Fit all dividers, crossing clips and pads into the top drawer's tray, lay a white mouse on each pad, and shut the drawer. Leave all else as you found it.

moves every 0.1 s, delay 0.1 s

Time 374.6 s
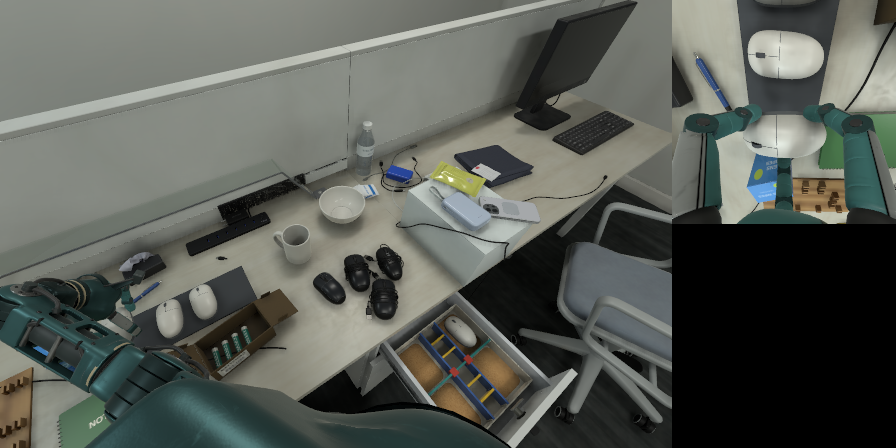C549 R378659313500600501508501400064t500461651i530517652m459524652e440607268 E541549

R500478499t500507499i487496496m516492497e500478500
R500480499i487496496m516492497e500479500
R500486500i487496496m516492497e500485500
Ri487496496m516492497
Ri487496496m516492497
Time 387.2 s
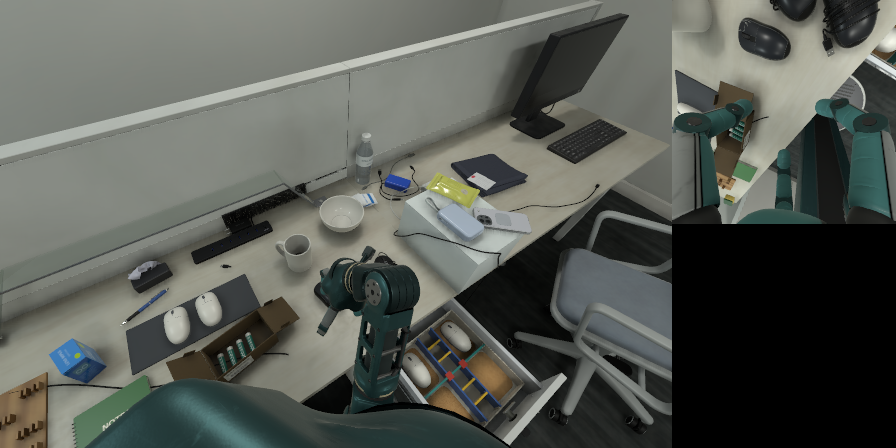C549 R495651318478597500552512416084t500450652i543525653m456525653e510646261 E541549

R430500515495480501500
R429498515496481499500
R429497513499483497500
R429498511501486496500
R428501509503488495500
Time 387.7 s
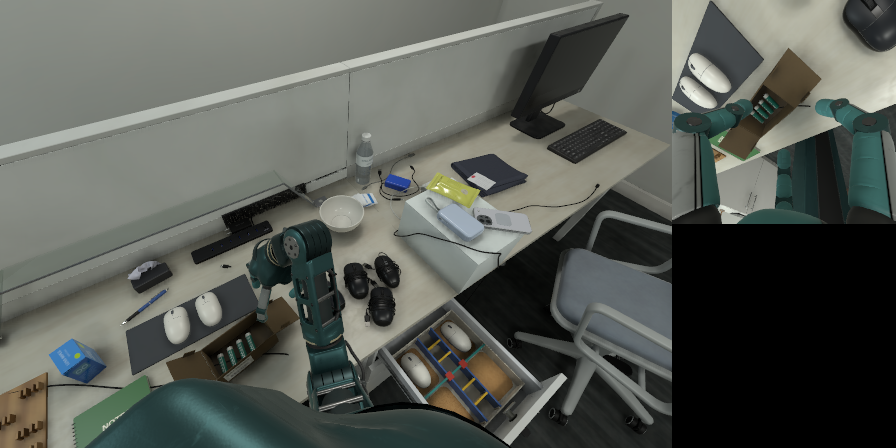C549 R458650326482597484579505438084t500450652i543525653m456525653e496640277 E541549

R429507506506491494500
R431514504508494494500
R435523503509496494500
R443529503510497494500
R459531504509498496500
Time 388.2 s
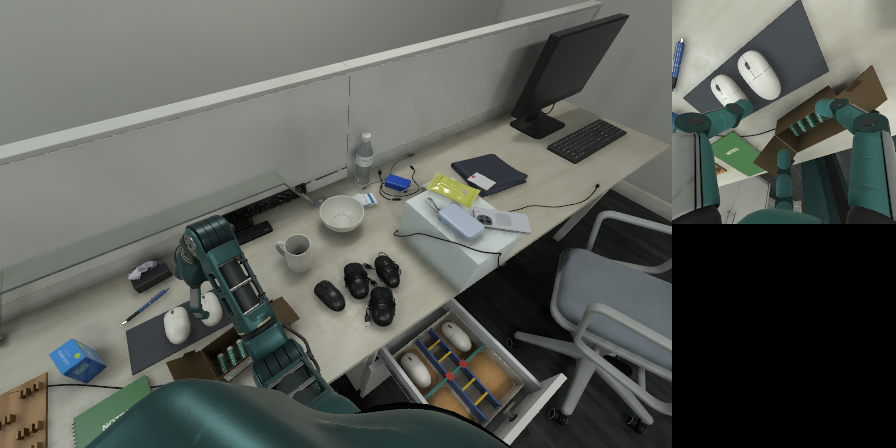C549 R422656329496599491587499451084t500450652i543525653m456525653e475632280 E541549

R475528505506499498500
R488520505
R495512504502500501500
R498506503
hold
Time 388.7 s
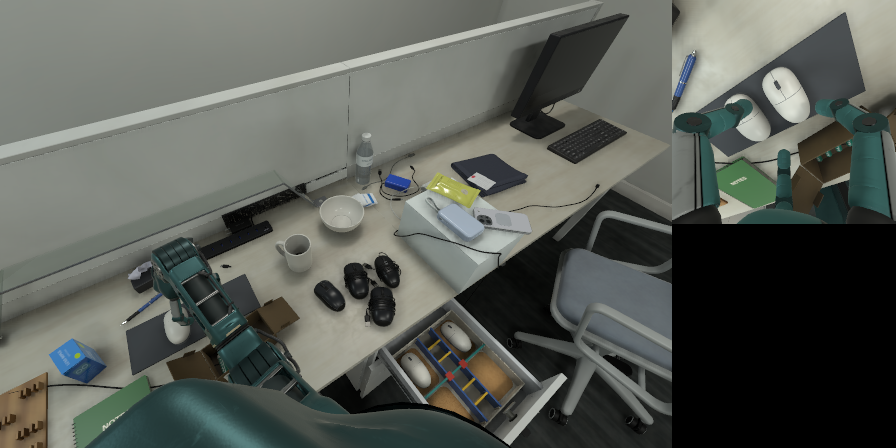C549 R409669332500600499588500452084t500450652i543525653m456525653e469630278 E541549

hold
hold
R501509500500499500500
R501517501500498500500
R501521502500497500500
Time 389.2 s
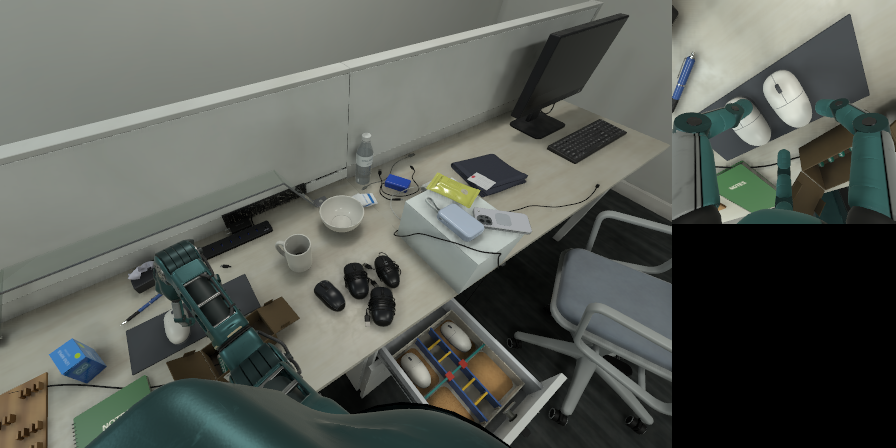C549 R409673332500600500588500453084t500450652i543525653m456525653e470630278 E541549

R500520501
R500518500
R500515500
R501514500
R501514500
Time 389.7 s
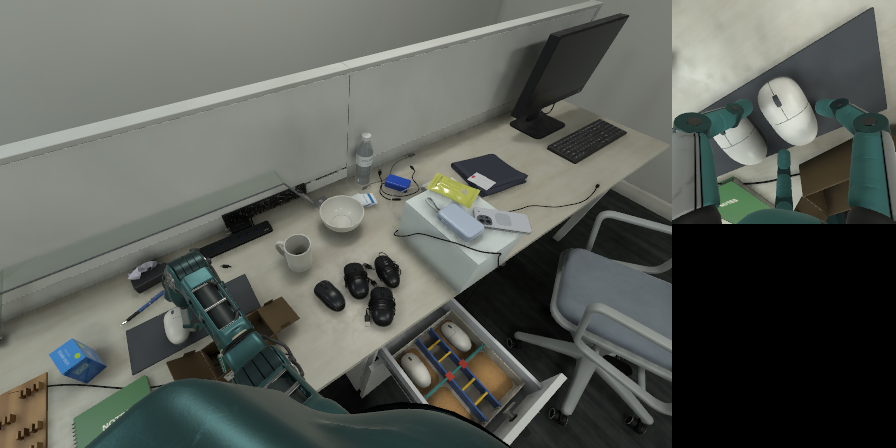C549 R410682333500600500589500455084t500450652i543525653m456525653e471631277 E541549

R500511500
R500507500
R500504499
R500502499
hold
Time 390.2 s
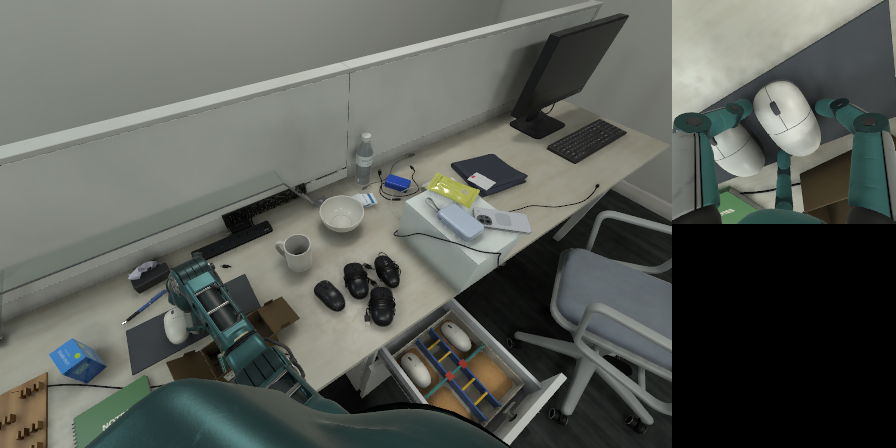C549 R409685333500600500589500455084t500450652i543525652m456525652e471631277 E541549

Rt500503500i498499500m502499500
Rt500505500i496497500m504497500
Rt500505500
Rt500505500
R500502500t500505500i496498500m504497500
Rt500505500i496498500
Rt500505500i496498500m504498500
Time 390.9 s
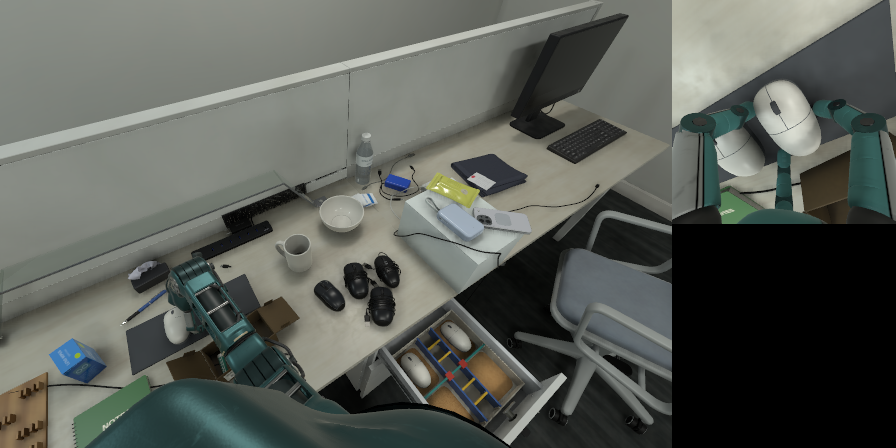C549 R409685333500600500589500455074t500457652i541523652m460523652e471631277 E541549

Rt500499500i499500500m504498500
Rm504498500
Rm504498500
Rm504498500
Rm504498500
Rm504498500
Rm504498500
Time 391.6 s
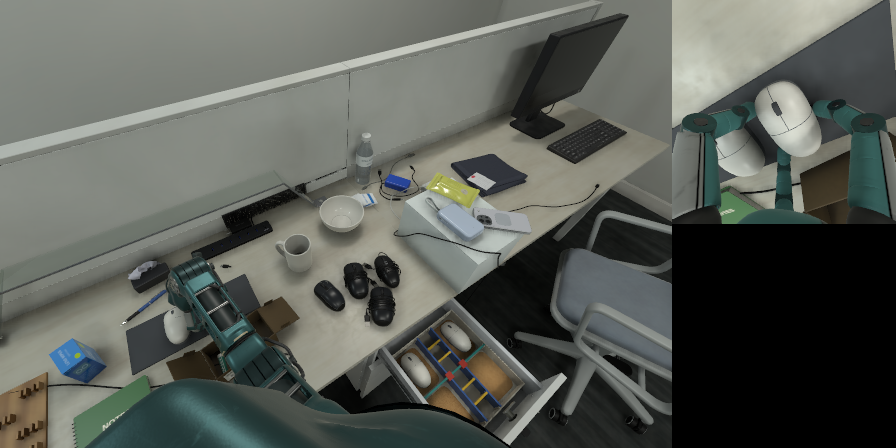C549 R409685333500600500589500455070t500457652i541523652m465520652e471631277 E541549

Rm504498500
Rm501500500
Rt500504499i494497499m505497499
Rt500509498i489493498m510494497
Rt500512498i485491497m515492496
R500498500
R500495500t500509498i485491497
R500490500i484491497
R500485500m511494497
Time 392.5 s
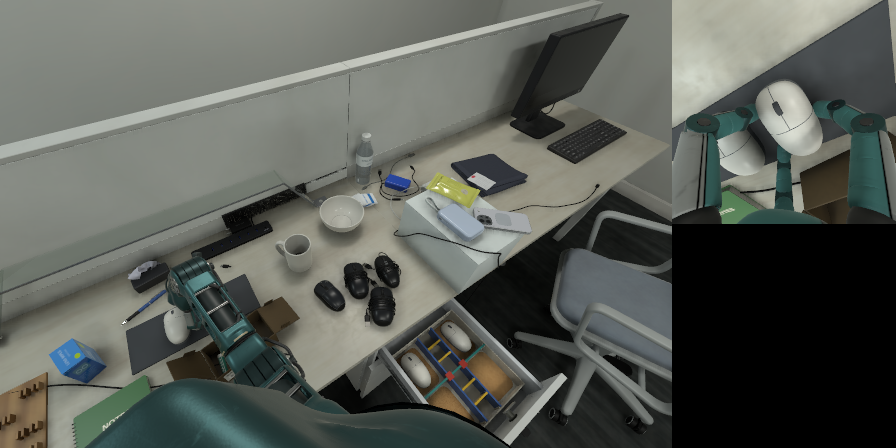C549 R410684332500600500589500455063t500461652i540523652m470517652e471631277 E541549

R500479500m511495497
R500475500
R500476500
R500480500
R500488500m511495496
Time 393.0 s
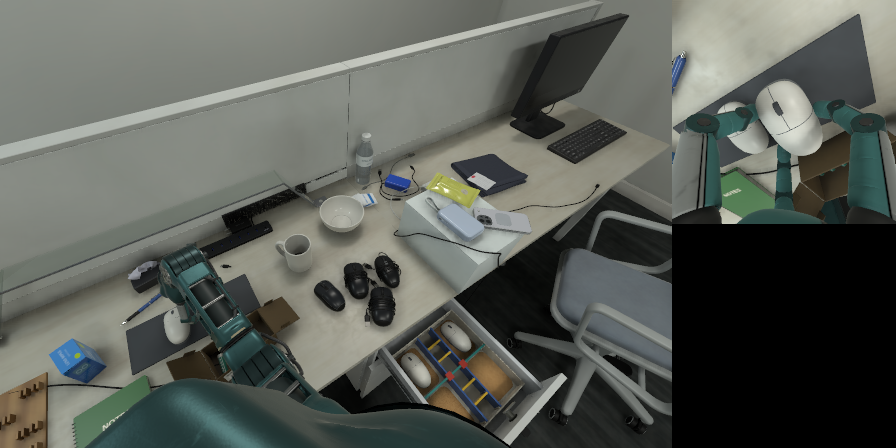C549 R410673333500600500589500455063t500461652i540523652m470518652e470630278 E541549

R500495500m511495496
Rm511496496
Rm511496497
R501499501500499500500m511496497
R504494508500493498500m511496497
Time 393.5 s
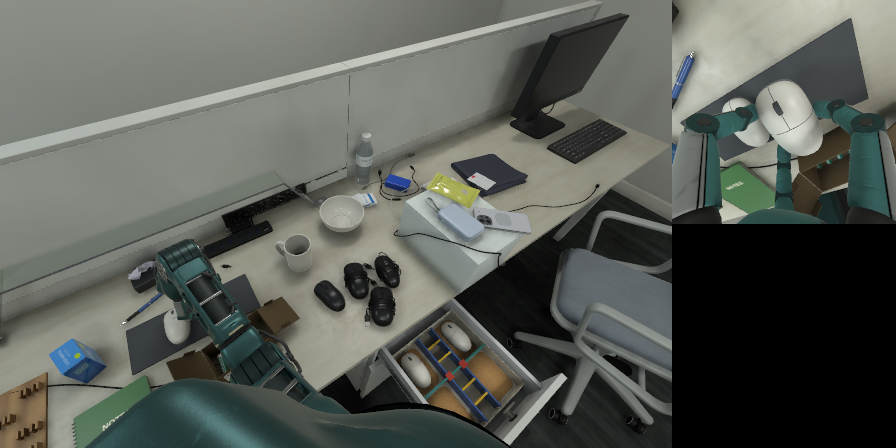C549 R409671333500600500589500455063t500461652i540523652m470517652e469630278 E541549

R508489517500486496500m512496497
R512482527501477494500m512497497
R516475535501471494500m512497497
R519471540502468495500m512497497
R521471541504467497500m512497497
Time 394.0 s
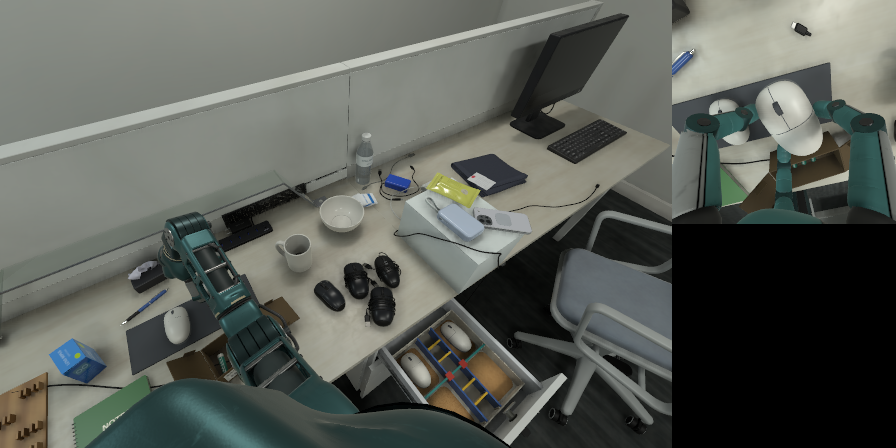C549 R416662346508600503599492491063t500461652i540523652m470517652e467617293 E541549

R523472540505467498500m512497497
R525472540506467499500m512497497
R528475540507468500500m512498497
R531479539508469500500m512498497
R534483536509470499500m512498497
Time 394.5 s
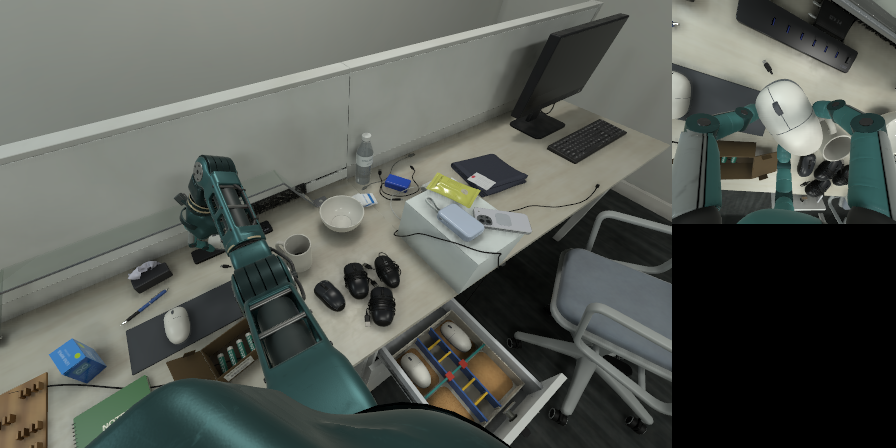C549 R427649366505598517589488544063t500461652i540523652m470518652e471602307 E541549

R537486534510470498500m512498497
R540491532510471497500t500507498m512498497
R542495529510472496500m512498497
R545498525509472495500m512498497
R547501522509472494500m512499497
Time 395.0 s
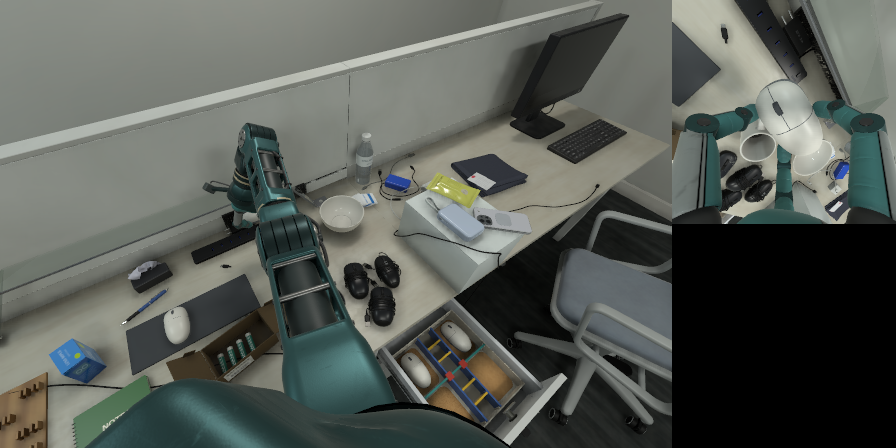C549 R448642384495594534553474581063t500461652i540523652m470518652e481589317 E541549

R549503518508472493500m512499497
R550505514507472492500m512499497
R551506511507471492500m512499497
R551507508506471491500m511499497
R551507505504472491500m511499497
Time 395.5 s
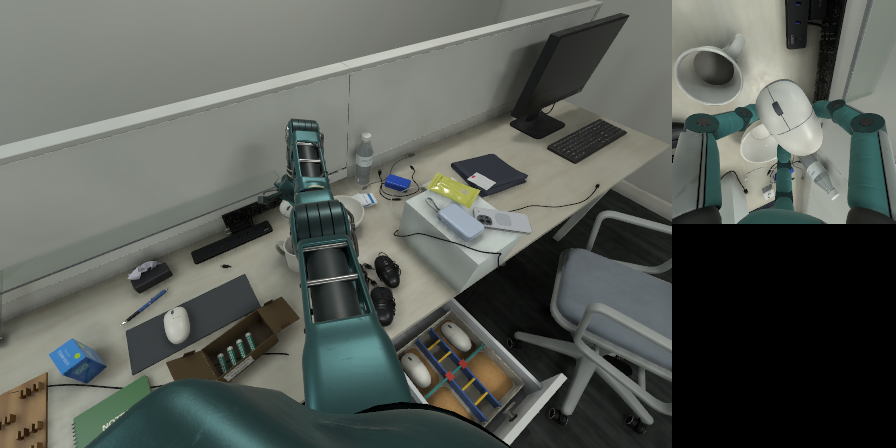C549 R477645395484589542496457590063t500461652i540523652m470518652e496587321 E541549

R551506502504472491500m511499497
R552505498503472492500m511500497
R552504494502472493500m511500497
R551502490502472493500m511500497
R550501486502472494500m511500498
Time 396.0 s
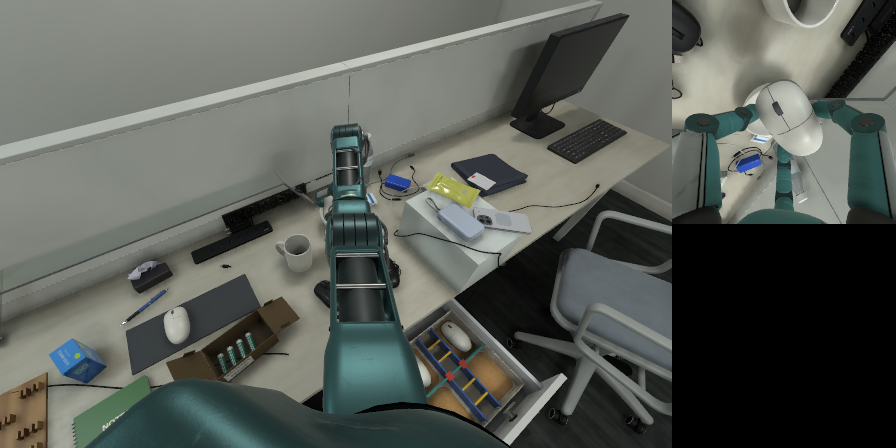C549 R502647394477590538450456574063t500461652i540523652m470518652e507593320 E541549

R549499481503473495500t501506499m511500498
R548498477503473496500i484490496m511500498
R547497471504473496500m511500497
R545495467505472497500i484490496m511500497
R542495460506472498500t501507498i484490496m511500497
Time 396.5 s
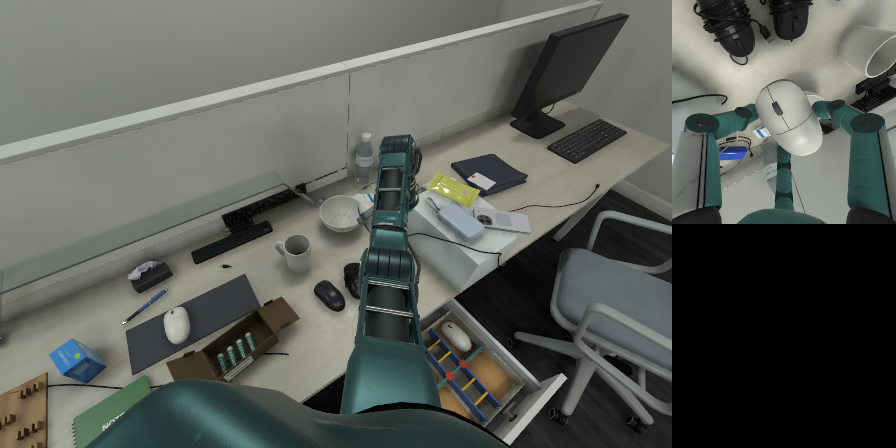C549 R529647383468590529417458537063t500461652i540523652m469518652e521608311 E541549

R541495455507471498500i485491497m511500498
R538498450509471497500m511500498
R535500446510471496500m511500498
R532505443510473494500i484490496m511500498
R530510442510475494500i484490496m511500498
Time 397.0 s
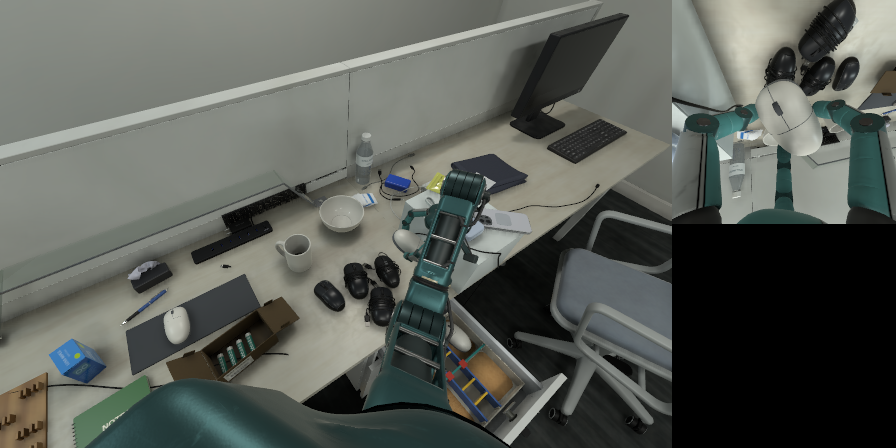C549 R550645358459588522409462483063t500461652i540523652m469518652e533625293 E541549

R528517442508480494500i484490496m511500497
R526523444506486494500i484490496m511500497
R525531448503494495500i484490496m511500497
R524537453499501496500i485490497m511500498
R522543457494509497500m511500498
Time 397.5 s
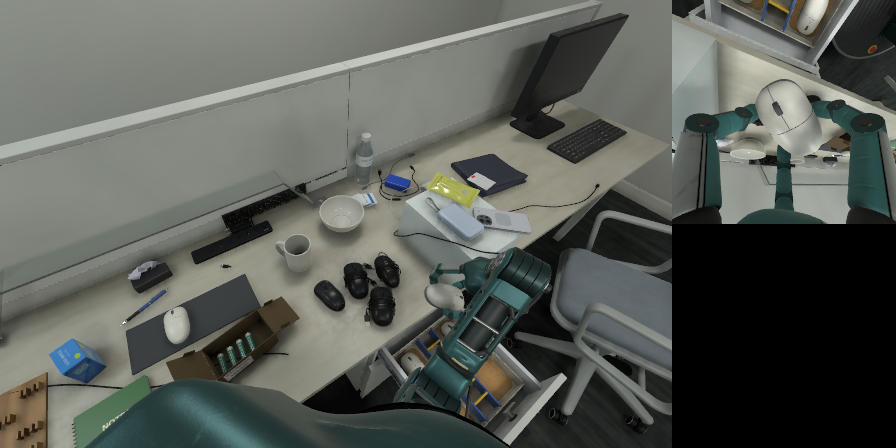C549 R565656328462590522416477451063t500461652i540523652m469518652e535639269 E541549

R521547460489516498500i484490496m511500498
R519550463485522498500i484490496m511500498
R518551465483525498500i484490496m511500498
R516551466481527498500i484490496m511500498
R514551466480528498500i484490496m511500497
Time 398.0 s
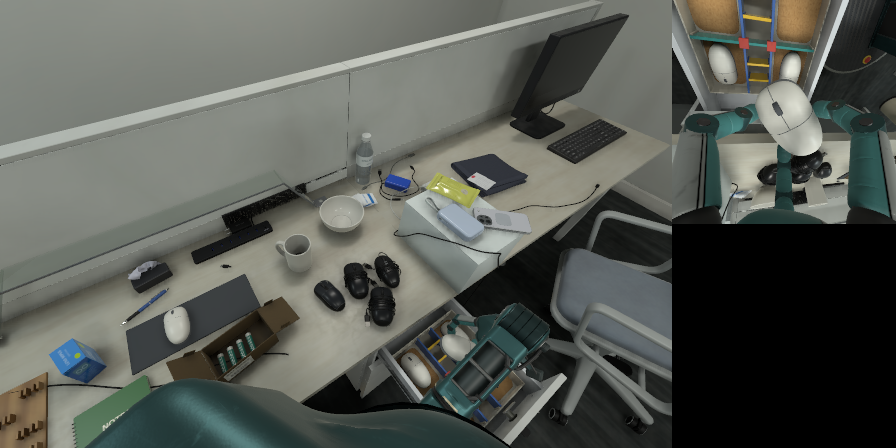C549 R577682306471595513405473484063t500461652i540523652m469518652e528645257 E541549

R511551465480528496500i484490496m511500497
R509550465480526495500i484490496m511500497
R506545469482521495500i485490496m511501497
R504538476486515495500i484490496m511501498
R502526487492508496500i484490496m511501498
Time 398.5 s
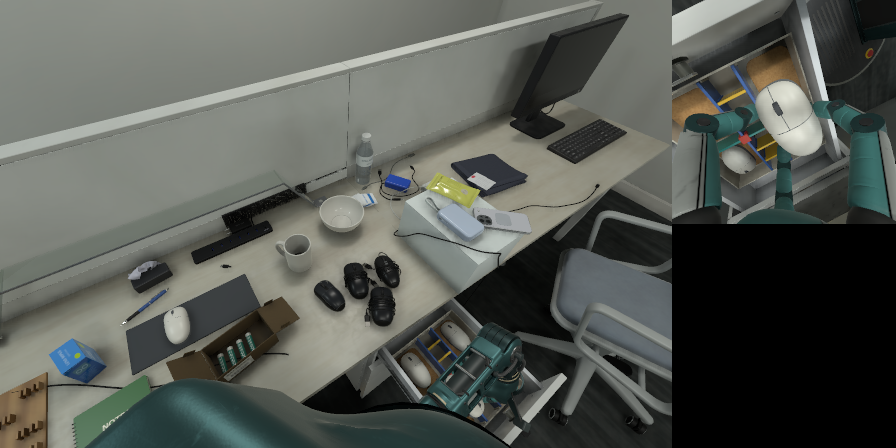C549 R583711286477597490410483540063t500461652i540523652m469518652e529644257 E541549

R501515496i485490497m511500498
R500507500i485490496m511500498
Ri484490496m511500498
Ri484490496m511500498
Ri485490496m511500497
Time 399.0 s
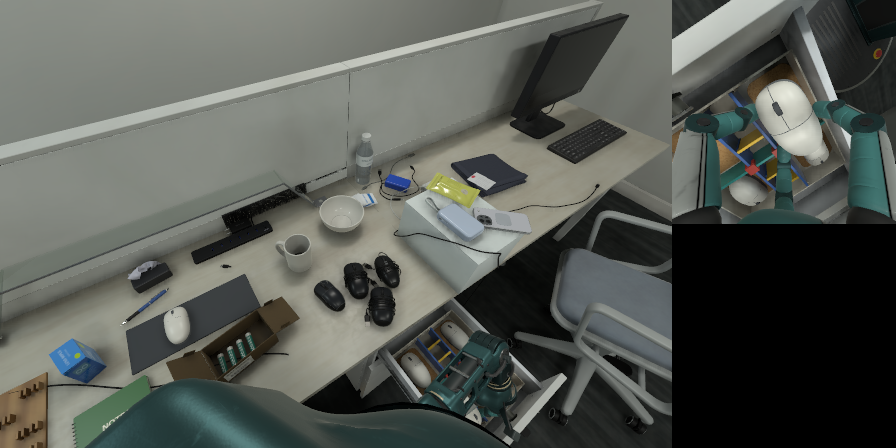C549 R583717283480597486411488545063t500461652i540523652m469518652e529644258 E541549

R500501500i485490496m511500497
R500507500i485490496m511500497
R499514500m511501498
R498523500500500499500m511501498
R497527500m511501498
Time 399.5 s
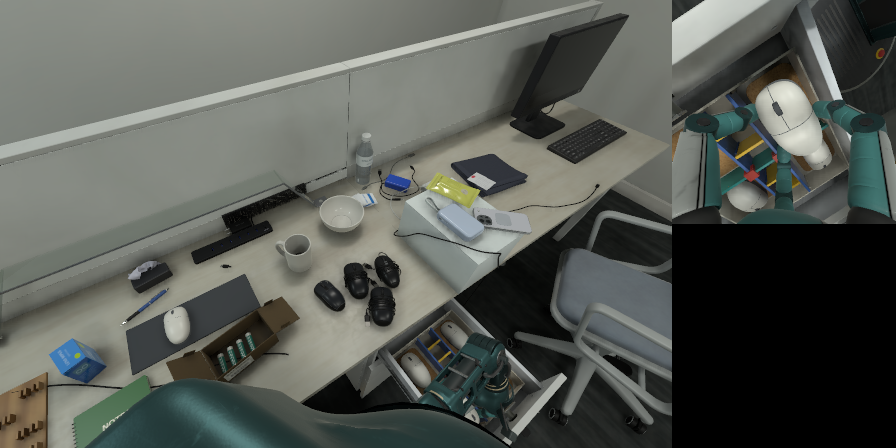C549 R583723283480597486411488544063t500461652i540523652m469518652e530643259 E541549

R497523499m511500498
R498517499m511500498
R498513499m511500498
R499511499i485490496m511500497
R499508499i485490496m511501497
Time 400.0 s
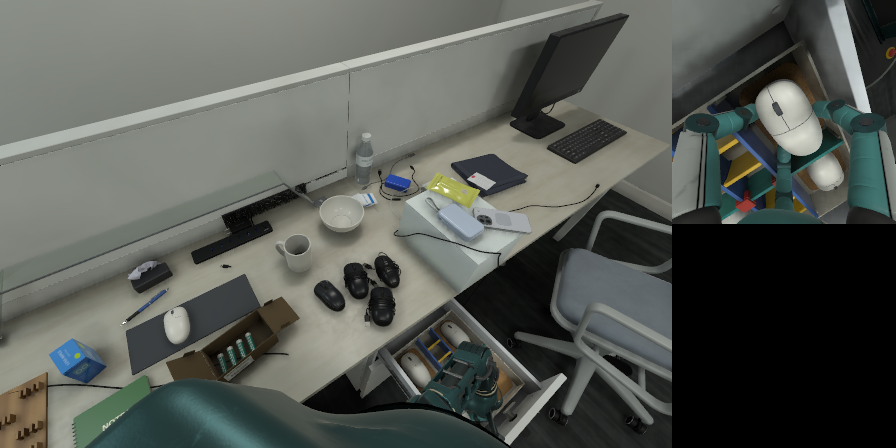C549 R581732283480597486411488544063t500461652i540523652m469518652e533642261 E541549

R499506500i485490496m511501497
R499503500m511501498
Rt500505499i489493498m508499499
Rt500502500i496498500m503500500
Rt500499500i501500500m499500500
Rt500499500i501501500m499501500
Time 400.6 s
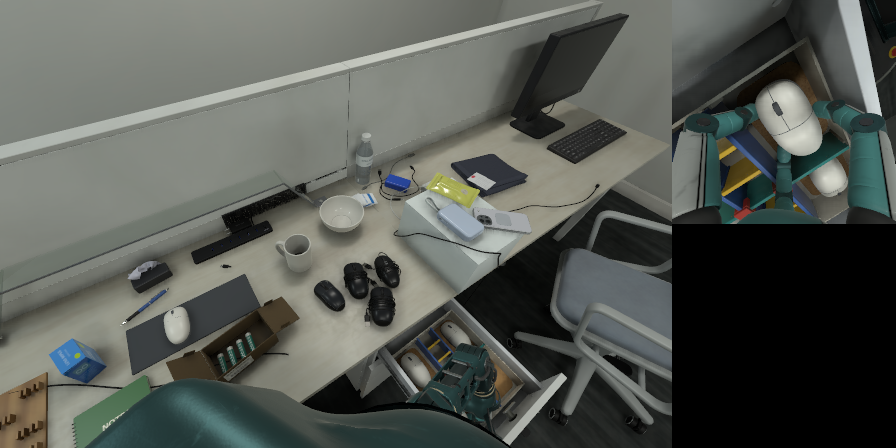C549 R581734283480597487411488544064t500461652i540523652m469518652e534642262 E541549

R499501499t500498500i502501500m498501500
hold
R499500499
R500495500
R502489501m498501499
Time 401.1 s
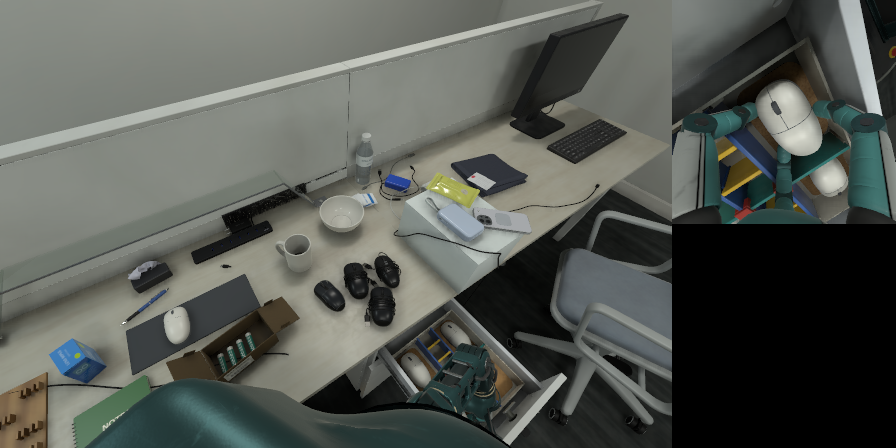C549 R581734283480597487411488545067t500458652i540523652m468519652e534642262 E541549

R504482503t500499500
R504476503i499500500m496503500
R504468503i498499500
R503465502t500499500i497498500
R501468501i497498500
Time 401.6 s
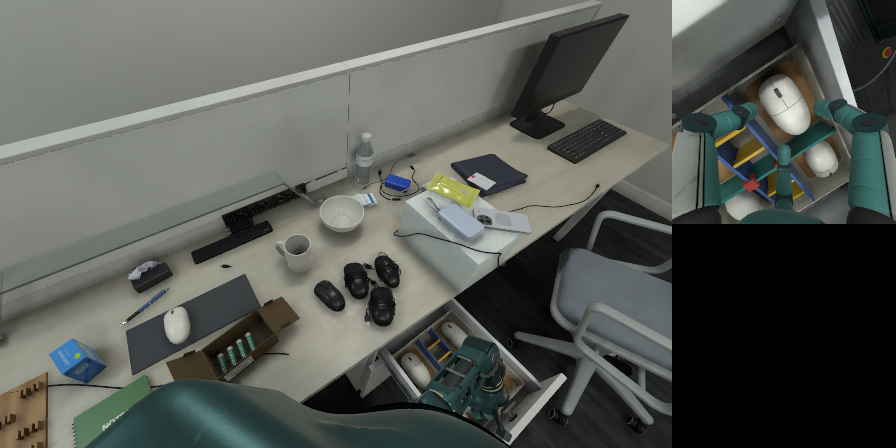C549 R583723284481597487411489544071t500457652i541524652m464521652e531643259 E541549

R500474500
R499485500
Rm499501500
hold
R501500500
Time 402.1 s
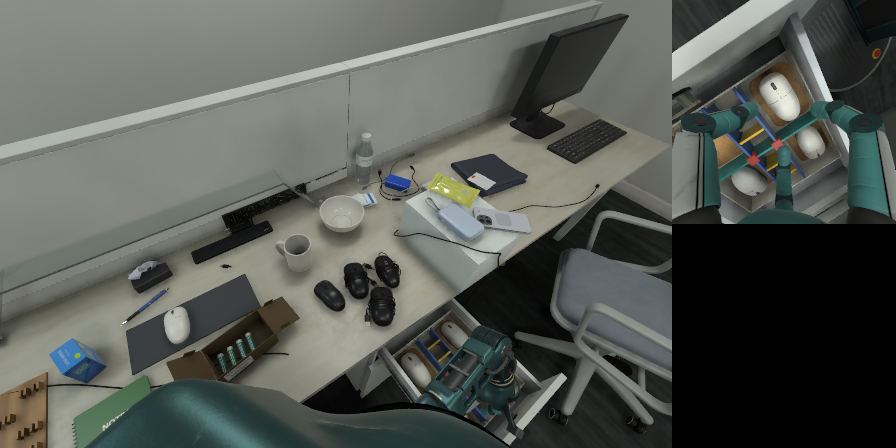C549 R583712284481597487411488544070t500457652i538522652m463521652e529644258 E541549

hold
hold
hold
R501500500
hold
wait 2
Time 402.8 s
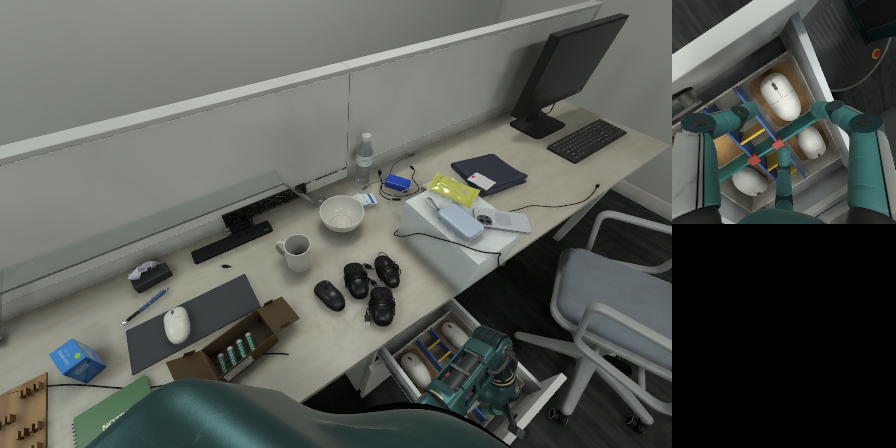C549 R583712284480597486411488544071t500457652i538522652m462522652e529644258 E541549

R493490506498499497500t500493500i505503500m495503500
R485477513496498492500
R476463519496498487500m495503500
R469453522496498483500
R466447521499497480500
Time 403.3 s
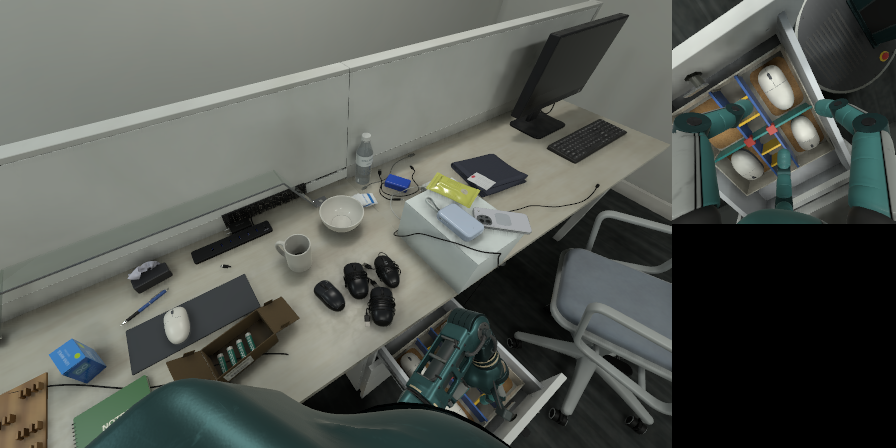C549 R576700290495598481409504542082t500450652i543525652m458525652e523646257 E541549

R465445518502495480500
R465444515504492482500
R465444514506489484500
R462446514507486487500
R458451515507483490500
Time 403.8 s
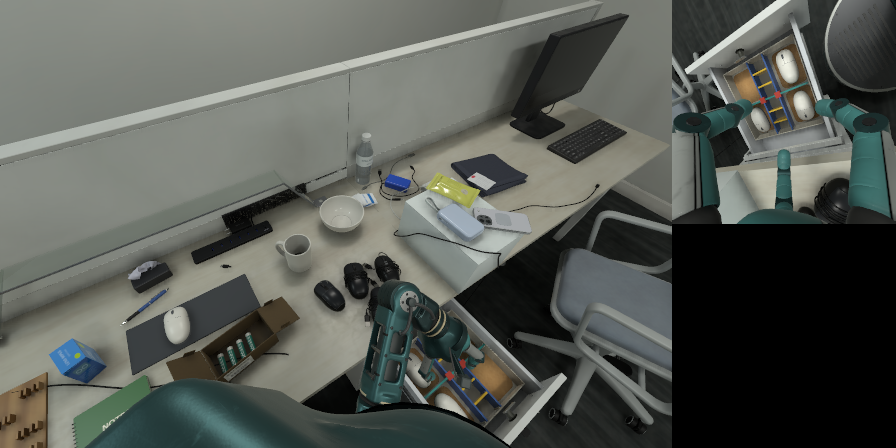C549 R559670299532594491411533531083t500450652i543525652m457525652e511648252 E541549

R453459519505479494500
R449469523503477497500
R446479527500476500500
R443487528497475501500
R439493528494475501500
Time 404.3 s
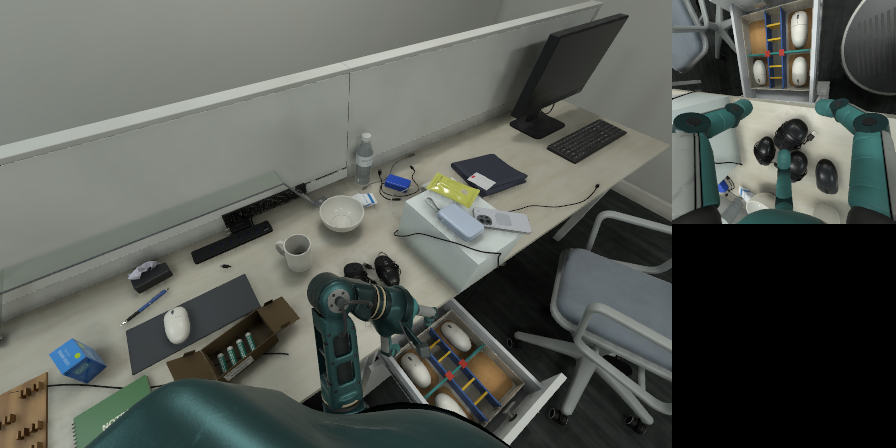C549 R532652312539591512408539496083t500450652i543525652m457525652e505648253 E541549

R438497527492476500500
R436499524491477499500
R435500521490477497500
R434500517490478496500
R433499513491479497500
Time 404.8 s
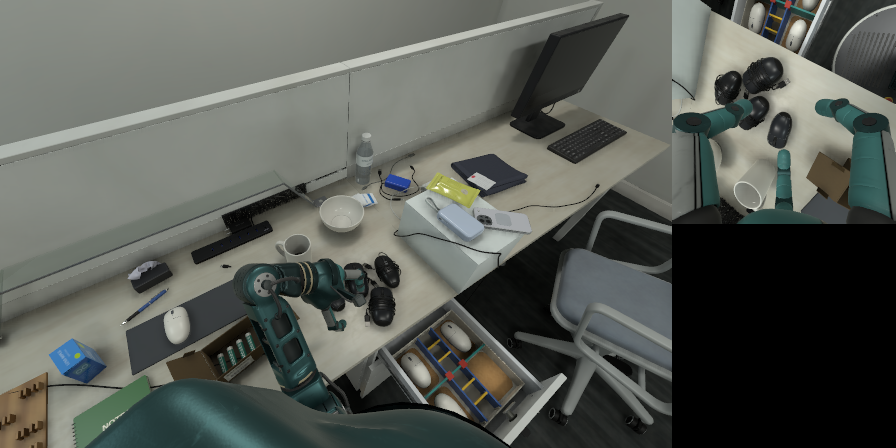C549 R498651324537592513421539452083t500450652i543525652m457525652e493645263 E541549

R432498510491480498500
R433498507491480500500
R432498504491481502500
R432498501491482505500
R433498499491482507500
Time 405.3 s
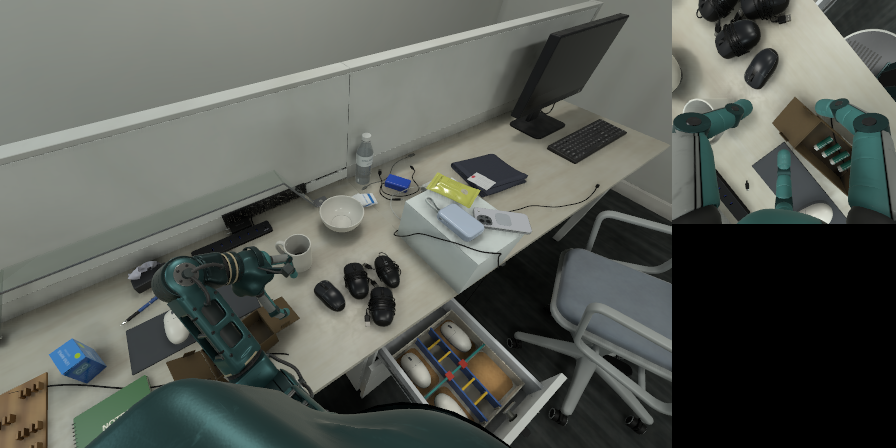C549 R458650328533594510447527420083t500450652i543525652m457525652e472635271 E541549

R434499497490482509500
R434501495490482511500
R434503494491483511500
R435509494492482511500
R436515494494482512500
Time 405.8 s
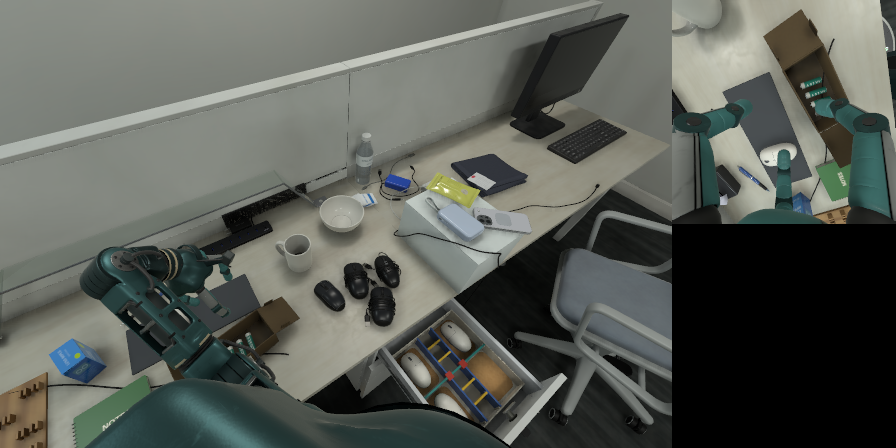C549 R426651325518598502471507405083t500450652i543525652m457525652e460627273 E541549

R439523493497483511500
R445528493499485510500
R460529497499490508500
R475527501500494506500
R487520504
